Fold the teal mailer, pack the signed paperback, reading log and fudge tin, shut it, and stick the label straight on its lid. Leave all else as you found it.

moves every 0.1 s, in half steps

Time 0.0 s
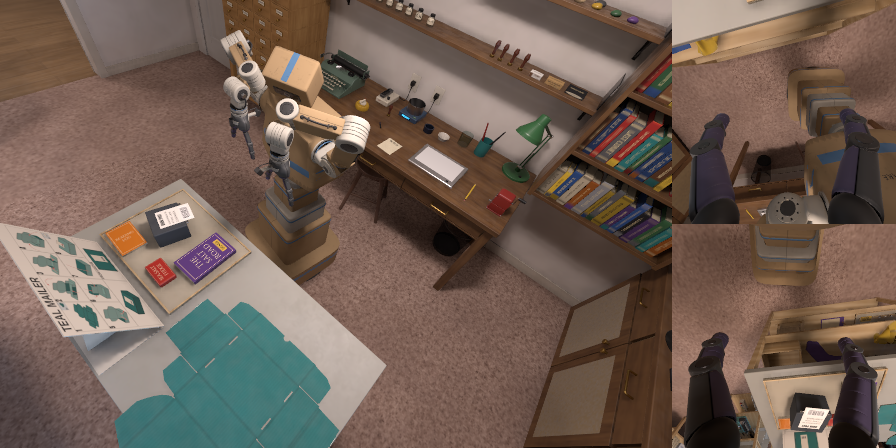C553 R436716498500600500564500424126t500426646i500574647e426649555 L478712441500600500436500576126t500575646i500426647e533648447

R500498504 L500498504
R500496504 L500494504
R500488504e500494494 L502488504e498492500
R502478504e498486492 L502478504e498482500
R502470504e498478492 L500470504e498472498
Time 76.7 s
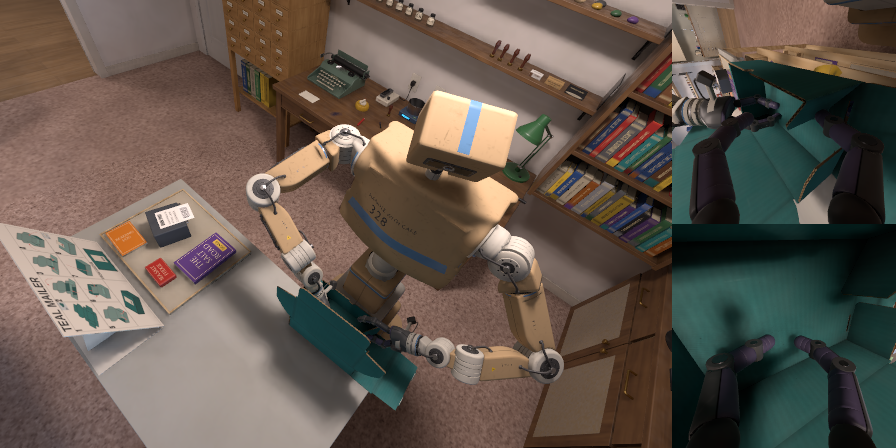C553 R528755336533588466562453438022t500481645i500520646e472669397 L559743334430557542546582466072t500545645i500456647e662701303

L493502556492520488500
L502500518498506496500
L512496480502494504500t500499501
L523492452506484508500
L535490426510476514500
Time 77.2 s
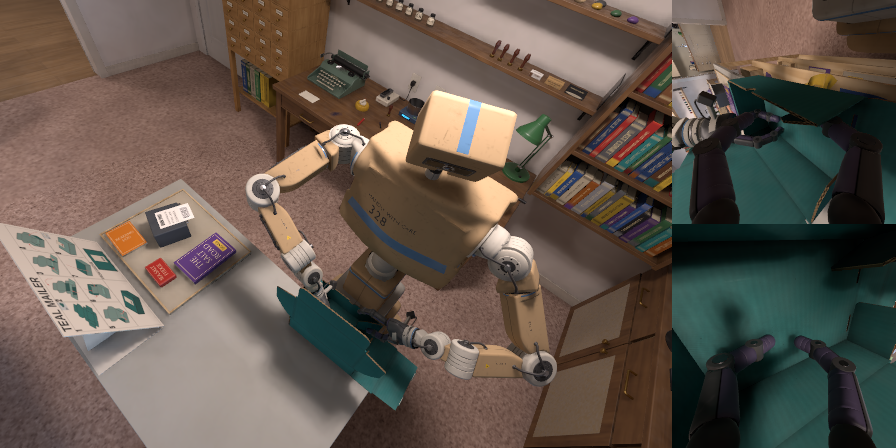C553 R528755336533588466562453438021t500482645i500520646e472669397 L561743335433560543547580463071t500544646i500456647e662700303

L541488413512472518500
L527492440506482512500
L508496478t500501500
L498496498500498502500
hold
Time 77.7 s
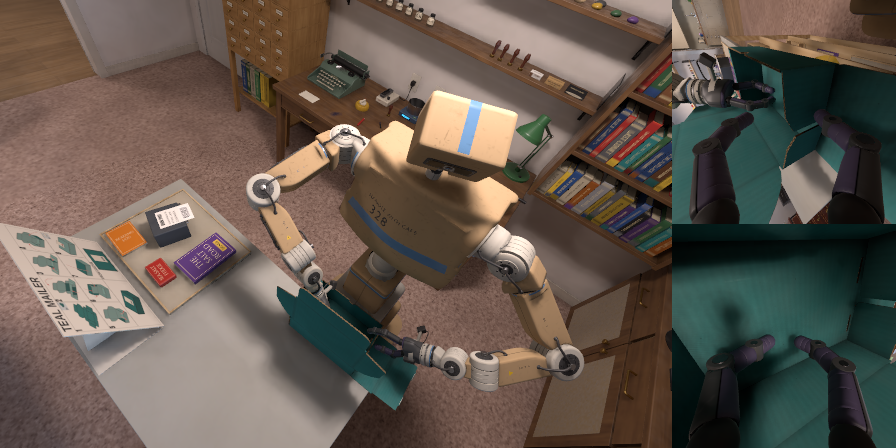C553 R528755336533588466562453438021t500482645i500520646e472669397 L566742323423552536544585473072t500544646i500456647e674693305

hold
hold
hold
L498500504
L496500504
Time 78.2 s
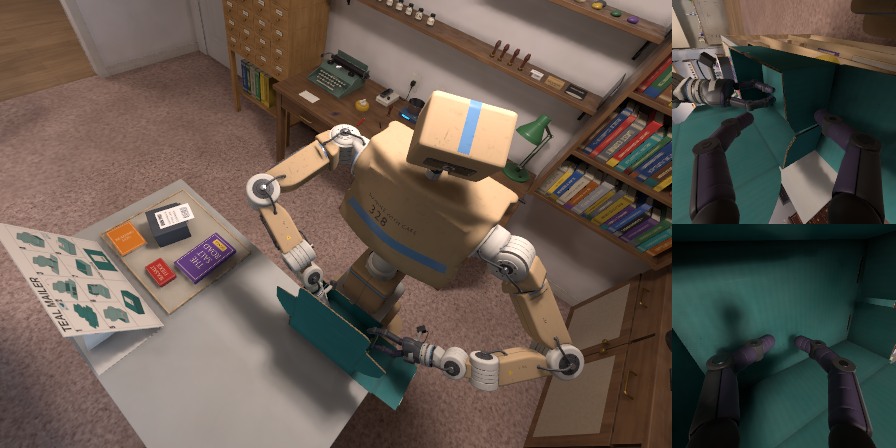C553 R528755336533588466562453438021t500481645i500520646e472669397 L566742323422552536544585473072t500545646i500456647e674693305

hold
L498498502
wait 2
L534500524504480512500t500498500i500503500e554466523
L567502545508460524500t500497500i500504500e593442547
L581506551510452530500t500495500i500508500e585454561
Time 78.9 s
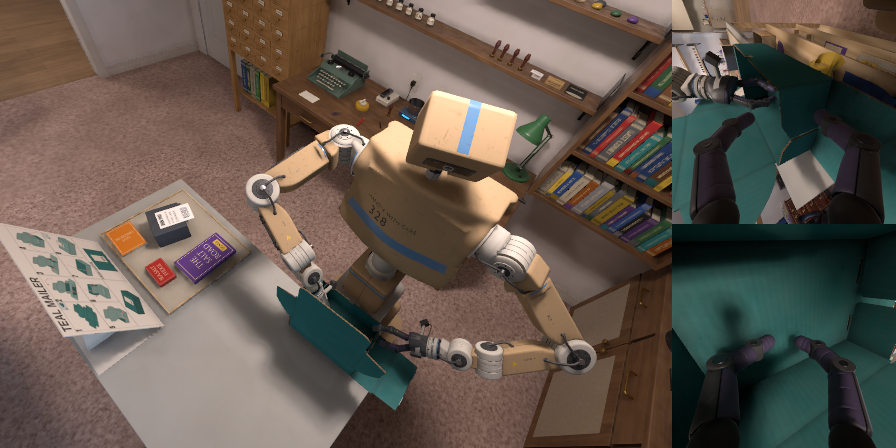C553 R528755336533588466562453438021t500481645i500520646e472669397 L572742327414544527540590481068t500543646i500458647e683687310

L581518543510450530500t500486498i500521497e563488575
L572550523506456524500t500498500i500504500
Rt500478505 L558584503504466518500t500501500i500497500
L550600493502472516500t500504500i500492501
L546604489504476514500t500499500i500497500
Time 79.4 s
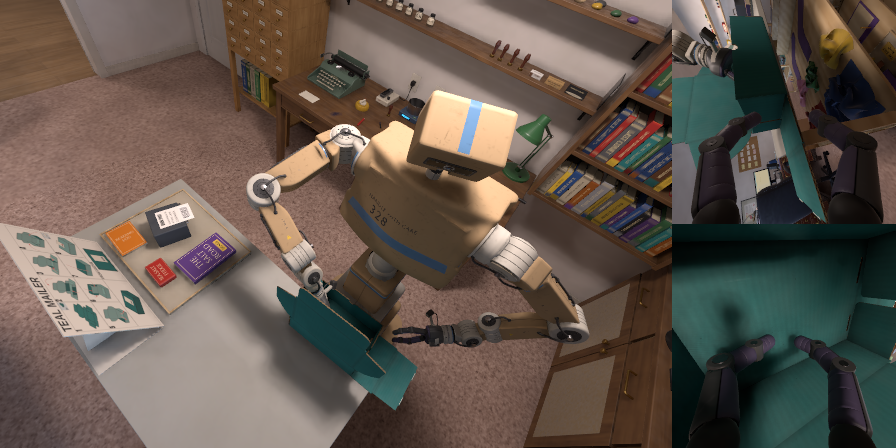C553 R528755336533588466562453438022t500481645i500520646e472669397 L590759330403524496524597498057t500538646i500464646e692694330

L528590480504478512500
L508578468502480512500t500497500i500502500
Rt500479505 L479546456500488508500t500496500i500507500
L457508449500496504500t500498500i500502500
L465468462500506498500t500494499i500508499
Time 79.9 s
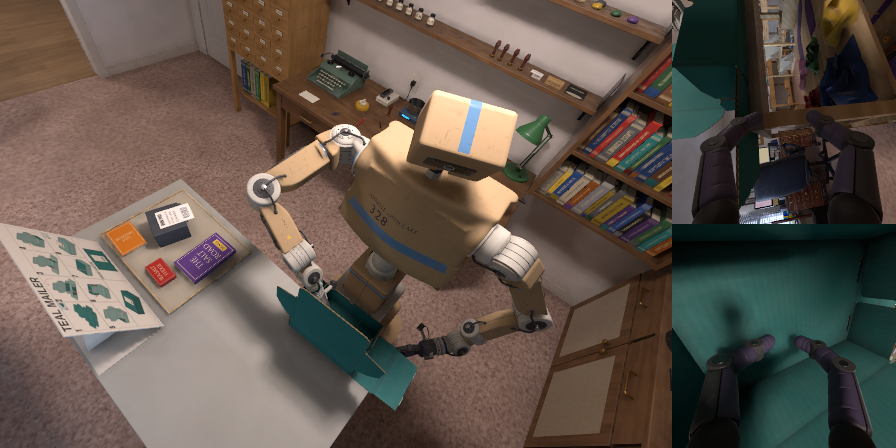C553 R528755336533588466562453438021t500482645i500520646e472669397 L589774320402514484514599502049t500534646i500468646e681709339

L482434484500518496500t500501500i500498500
L492424496500534494500i500496501
L490426496500548494500i500493501
L488422494500554500500i500493501
L486418496502554508500t500503500i500491500
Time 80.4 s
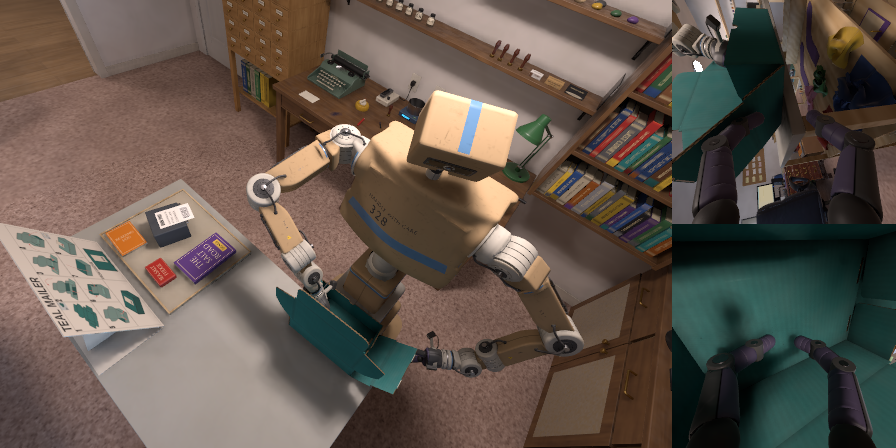C553 R528755336533588466562453438021t500482645i500520646e472669397 L586756318403517516517599497050t500535646i500468647e685694318

L476432506510542524500i500491500
L464452515517526536500t500504500i500490500
L458462523518518534500i500491500
L456464525512514524500t500500501i500495500
L458466523492510494500t500499500
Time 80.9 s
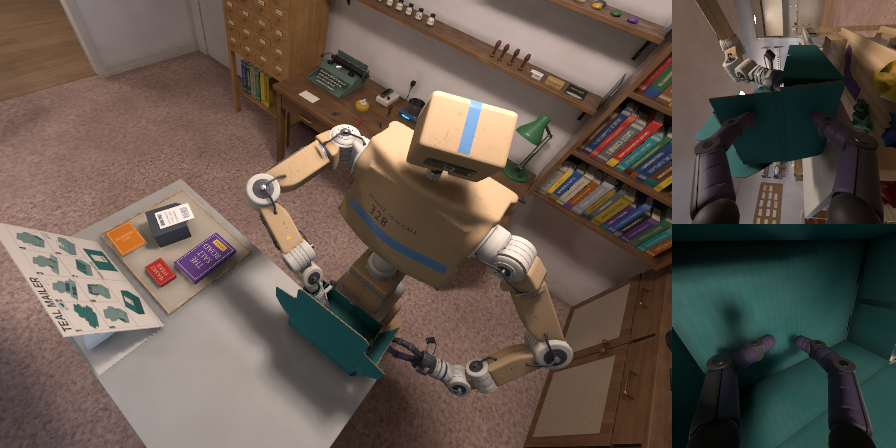C553 R528755336533588466562453438021t500482645i500520646e472669397 L577742322409490540492599507064t500539646i500458646e676700313

L462470523473506464500t500498500i500502500
L466478518463502447500i500504501
L470486510459500443500t500496500i500505500
L476492508459500445500i500505500
L480498510461500445500t500495500i500505500
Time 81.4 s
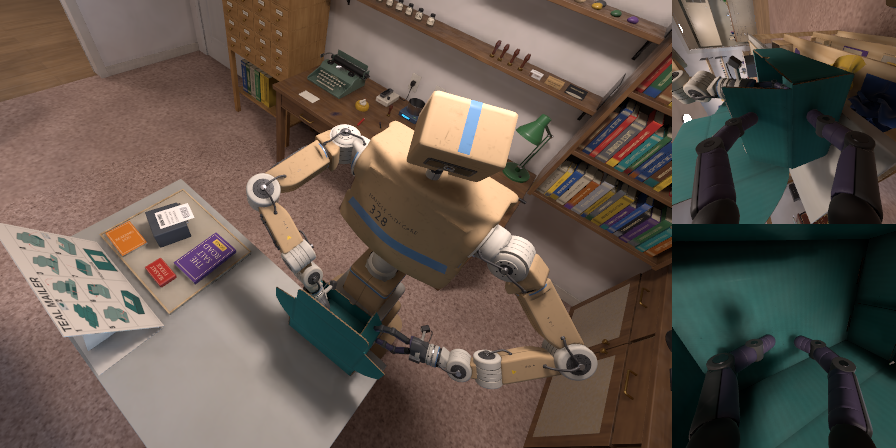C553 R528755336533588466562453438021t500482645i500520646e472669397 L568739325417540538534591477056t500535646i500462646e677687303

L488502510467500454500i500505500
L492504506473500464500t500499500i500505500
L494506504478500470500t500501500
L496506504480500474500i500509500
L498506502484500480500t500496499i500505499
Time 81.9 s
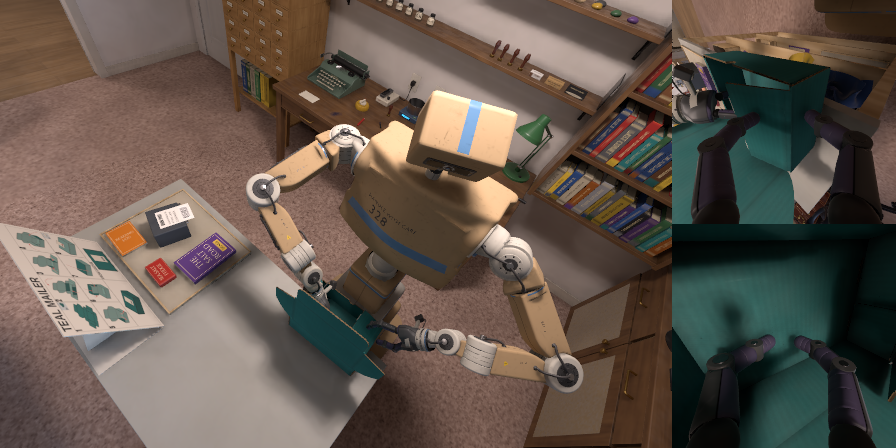C553 R528755336533588466562453438021t500482645i500520646e472669397 L566740326435573524560567457052t500533646i500464647e664690296

Rt500478505 L500504502490500486500t500488497i500515497
L502504500494500488500t500480495i500527493
L504504500496500492500t500478493i500533489
L502502502498500494500t500486496i500524493
L502504502498502496500t500496499i500509498
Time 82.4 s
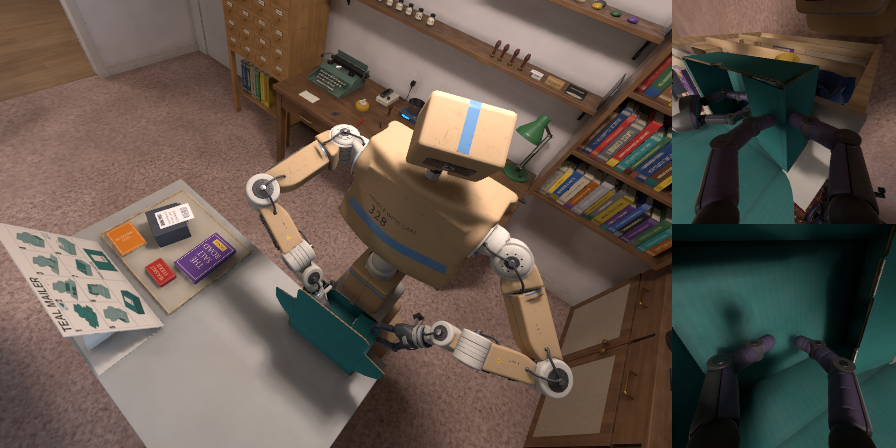C553 R528755336533588466562453438021t500482645i500520646e472669397 L567742325442579519566559454011t500513641i500485641e658690293

L504504502500502500500t500503502i500498502
L506504500504500504500t500508503i500492503
L504502500504500504500t500509503i500491503
L502502500502500504500
hold
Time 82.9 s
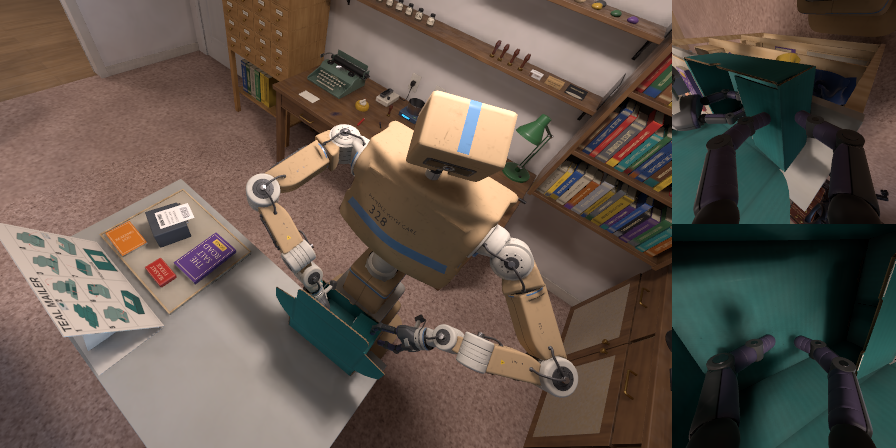C553 R528755336533588466562453438021t500482645i500520646e472669397 L568742324440577521564562454029t500522645i500476645e662689294

hold
hold
hold
Li500501500
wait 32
R498502506502500502500t500476505i500502500 L496498506496500492500
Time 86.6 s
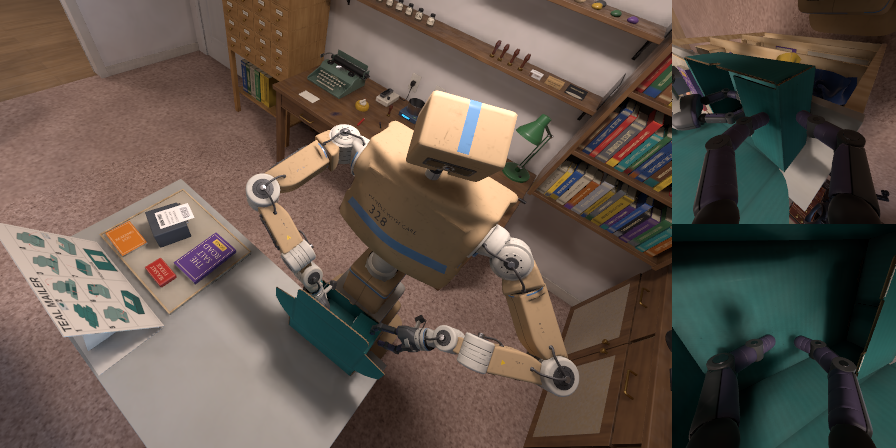C553 R528755336533588466562453438022t500481645i500520646e472669397 L568742324440578521564561454031t500522645i500474645e662689295

R498490506502500504500t500474505i500503500 L492498508492500486500
R498480508502498504500i500503500 L490498508490500484500
R498476510502498504500t500479501i500503500 L490496510490502484500e424488475
R498472510502500504500t500487499 L492496510490502482500e420476471
R498468510500500504500t500500498i500503500 L494498510488500482500e416470473
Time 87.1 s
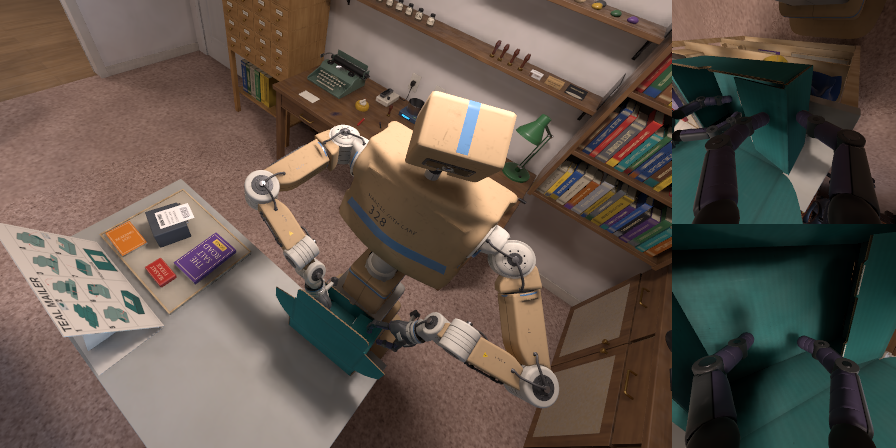C553 R528749337530590468564457437052t500455648i500524647e472665396 L566742325453587514572547449031t500522645i500475645e645688288

R496468512500498504500t500514498 L494498508488500482500t500501500i500500501e414466477
R494470514502498504500t500499498i500500499 L492498508488502482500t500505501i500497501e412464483
R494470514502500504500t500507497i500486495 L490500508488502484500t500507501i500496501e418466491
R494472516502500504500t500504499i500501500 L490504510490500484500t500509501i500493501e420464497
R494472516502500504500t500512498i500497499 L492512512490500484500i500493501e424464501
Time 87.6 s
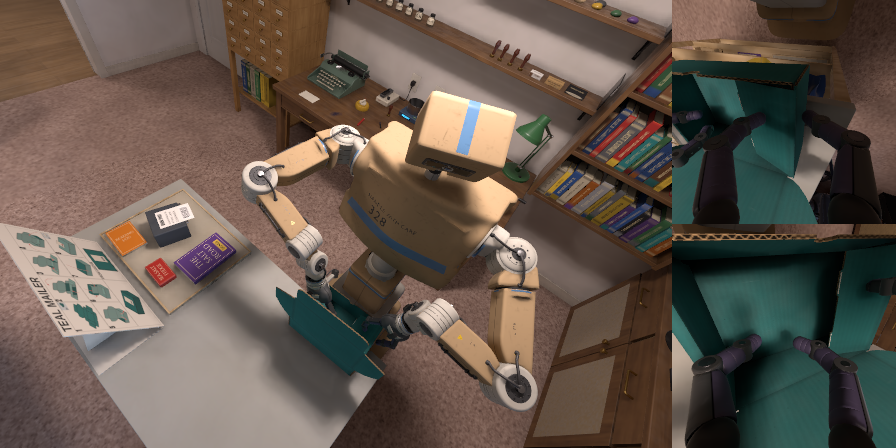C553 R526742341526591469566460437037t500467645i500520645e471658397 L564743327466594505577531445045t500531646i500470646e623678284

R494472516502498504500t500510499i500497499 L492518510488500484500t500505500i500493501e426466507
R494470514502498504500t500506499i500498499 L492522508488500482500i500495501e426472515
R494470514502500504500t500498501i500507502 L494528508488500480500t500499500i500501500e428480521
R496474514502500504500t500494502i500514503 L498532506488500482500t500494499i500510499e436488525
R494474514500498504500t500494501 L500532502486500484500t500493499i500512498e442490525
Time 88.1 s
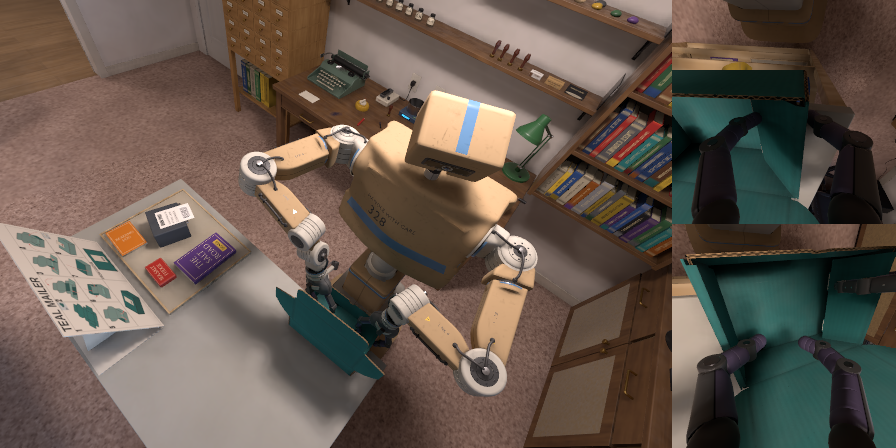C553 R524735344523593471568463437041t500470646i500527646e470652398 L563751328482598495581512442046t500531646i500468646e604672288

R494476516502498504500t500495501i500509501 L504524500488502486500e452486523
R492476518502500504500t500496500i500506500 L504516502490500488500t500494499i500506499e462488519
R492480518502500504500 L504510500492500490500t500493499i500506500e472492516
R490482518502498504500t500497500i500504500 L504508500494500490500t500493499i500506500e476492514
R488484520502498504500e494480512 L506506500494500492500t500492499i500508499e478488512
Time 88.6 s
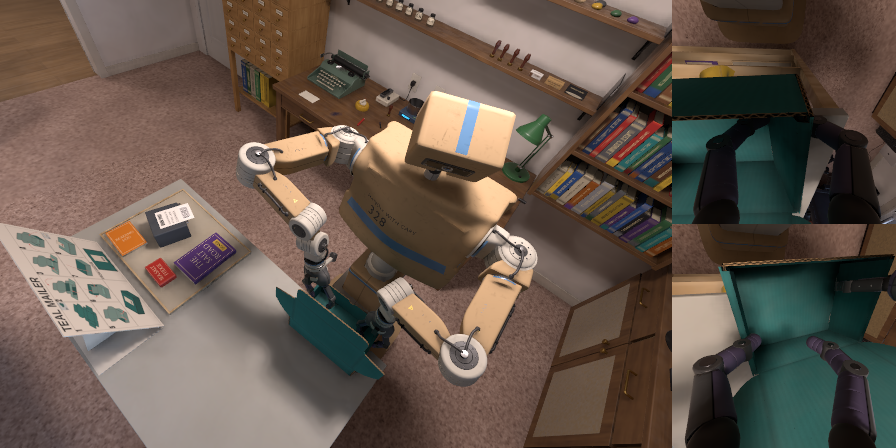C553 R521730348520594472570466438054t500464646i500535647e468647401 L564755327492599487581499442031t500524645i500477645e593668294

R488484520502500504500t500497500i500503500 L504506500494500494500t500492499i500509499
R488486522502500504500 L504504500496500494500t500491498i500510498e486488508
R486490524502500504500t500497500i500503500 L506502500498500494500t500491498i500511498e486486510
R484492524502498504500 L506502500498500496500t500490497i500512497e490488506
R484492524502498504500t500497500i500503500 L508504498498500496500t500490497i500514496e492492506
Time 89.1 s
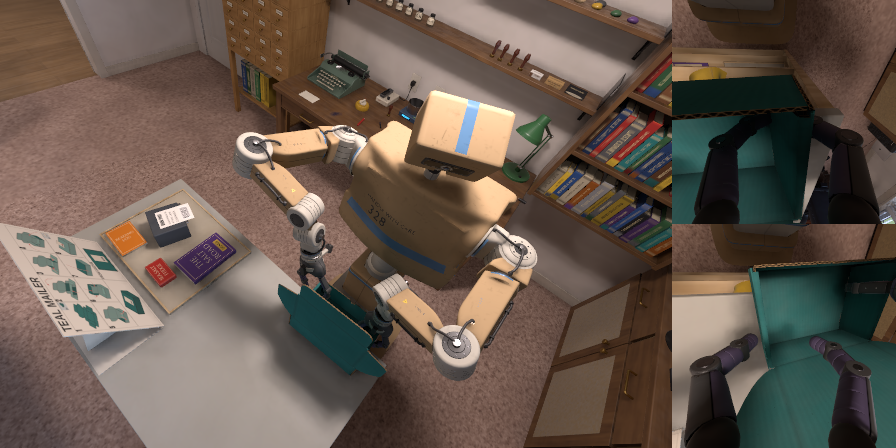C553 R516727354517595473572470438061t500461646i500538647e466642405 L565755326497599484581493442025t500520645i500479645e589665296

R484492524502500504500 Lt500489497i500516496e494490504
R484492522502500504500t500497500i500503500 L508502496498500498500t500489496i500517495
R484494522502498504500 L510502496t500488496i500518495e498490500
R486494522502498506500t500497500i500503500 L510502496t500487495i500519494e498486500
R486492524 Lt500486495i500521493e498488500
